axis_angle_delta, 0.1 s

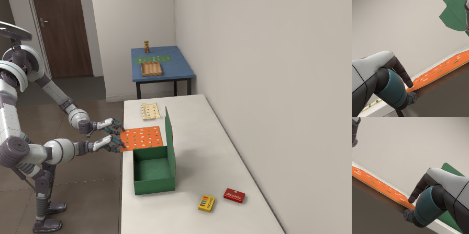R 673 -302 3, 78 -2 -63, 63 -1 78, 7, tips 22 40 152, 23 81 154, 9 54 87. L 676 -86 6, 77 -1 -64, -64 0 -77, 3, tips 22 -41 152, 24 -76 154, 9 -54 86. Base. Camera 795 -1890 1041, 13 87 -47, 99 -16 -3

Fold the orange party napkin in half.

right position: -0.1 0.1 0.8; rotation: -0.15 0.92 -0.35 0.5; gripper: 0.9; thumb: -0.1 0.0 0.1; index: -0.1 0.7 0.1; middle: -0.1 0.0 0.6
left position: -0.2 0.1 0.7; rotation: -0.14 0.95 0.29 0.4; gripper: 0.3; thumb: -0.1 0.2 0.1; index: -0.1 -0.2 0.1; middle: 0.0 0.0 0.7
base: 0.0 0.0 0.0
